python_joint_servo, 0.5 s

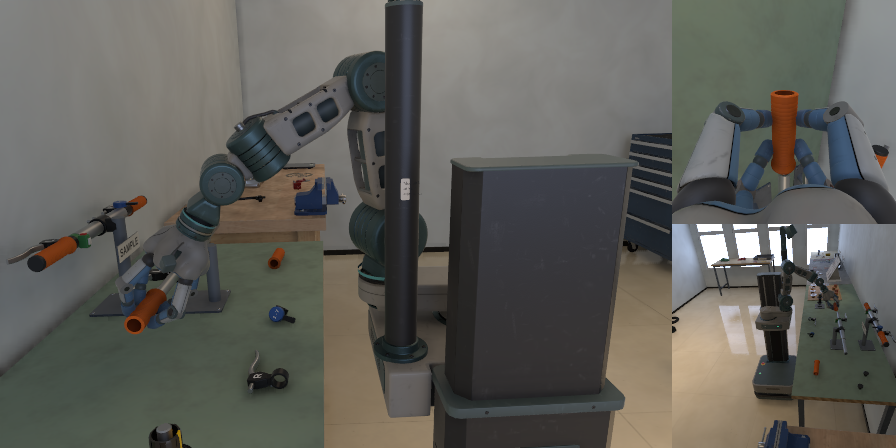R joints -85 -24 0 127 12 21 57, -3 586 149, 1 55 -83, 71 58 39, 40, tips 0 -30 155, 30 0 156, 0 29 156, -31 0 156. Torso joints 587. Base. Camera -796 296 496, 97 -4 -26, -5 -100 -2
arm.servo_j([-1.481, -0.424, 0.007, 2.211, 0.205, 0.359, 0.999])
arm.gripper.move(0.040)
arm.move_thumb(0.000, -0.030, 0.155)
arm.move_index(0.030, 0.000, 0.156)
arm.move_middle(0.000, 0.029, 0.156)
arm.move_ring(-0.031, 0.000, 0.156)
torso.move(0.587)
base.move(0.000, 0.000, 0.000)

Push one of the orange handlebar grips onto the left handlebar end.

arm.servo_j([-1.496, -0.423, 0.043, 2.191, 0.237, 0.279, 1.007])
arm.gripper.move(0.025)
arm.move_thumb(0.000, 0.009, 0.131)
arm.move_index(-0.022, 0.000, 0.113)
arm.move_middle(0.000, -0.024, 0.111)
arm.move_ring(0.023, 0.000, 0.112)
